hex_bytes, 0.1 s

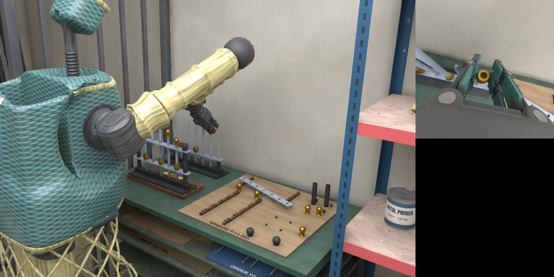R 21 673 2085, 45 71 55, 77 0 -63, 27. Base. Camera 915, 0 33 94, 100 0 0

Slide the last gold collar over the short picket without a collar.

77B7FB880800800800FF3800800800
